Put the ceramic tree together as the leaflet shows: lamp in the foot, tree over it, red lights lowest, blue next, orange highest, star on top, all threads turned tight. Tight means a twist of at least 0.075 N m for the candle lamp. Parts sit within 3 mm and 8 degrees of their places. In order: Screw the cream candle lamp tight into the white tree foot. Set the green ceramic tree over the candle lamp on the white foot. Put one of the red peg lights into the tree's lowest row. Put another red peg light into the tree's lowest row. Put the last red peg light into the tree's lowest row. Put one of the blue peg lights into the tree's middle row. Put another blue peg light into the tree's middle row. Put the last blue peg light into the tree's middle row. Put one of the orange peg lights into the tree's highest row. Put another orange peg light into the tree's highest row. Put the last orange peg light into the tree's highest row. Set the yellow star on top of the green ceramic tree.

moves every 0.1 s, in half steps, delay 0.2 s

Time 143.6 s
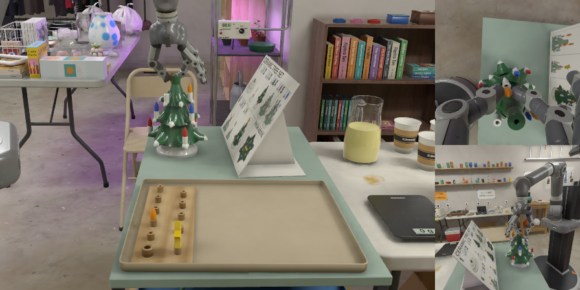C521 R467583610503596526600495505008t500484675i530596676m500515677r470595676e383489543

R500512500
R500512500
R500512500
R500512500
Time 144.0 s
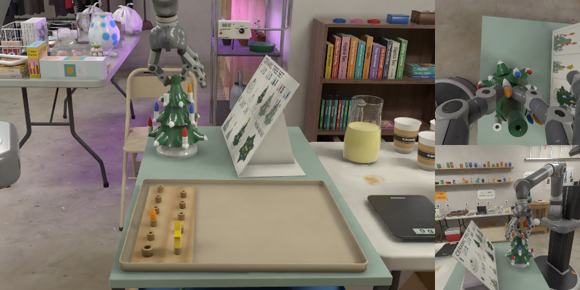C521 R467586610503596526600495505008t500484675i530596676m500515677r470595676e384489544

hold
hold
hold
hold
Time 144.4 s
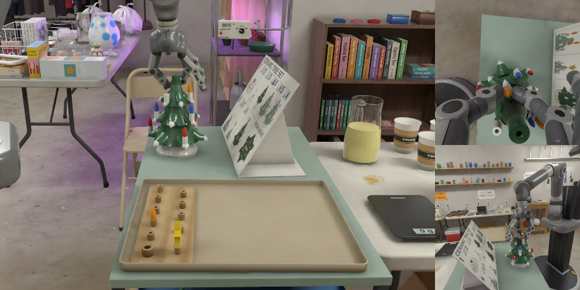C521 R467588610503596526600495505008t500484675i530596676m500515677r470595676e384489544

hold
R500502500
R499502502
hold
hold
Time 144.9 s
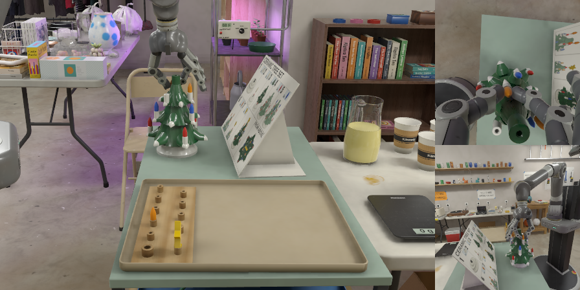C521 R467588610503596526600495505008t500484675i530596676m500515677r470595676e384489544

hold
R500500500t500503499m500494498
Rt500499500m500499500
Rt500498500m500501500
Rt500497500m500503500
R500500500t500496500m500504500
R500496500t500493500i500508496m500507500r500509496
R500480500i500517490m500505500r500519490
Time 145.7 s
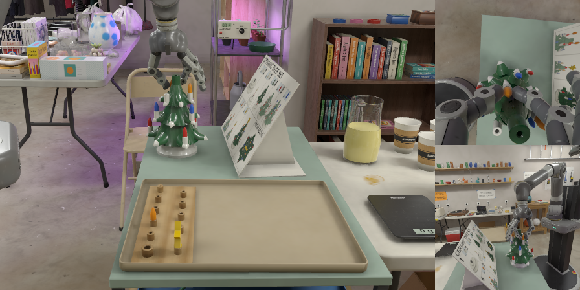C521 R467588610503596526600495505012t500482675i530596676m500517678r470595676e384489544

R500462500t500495500i500522486r500520489
R501442496i500516489r500517489
R501432488502504501500i500513490m500501500r500512491
R499434463502516501500i500509493r500508493
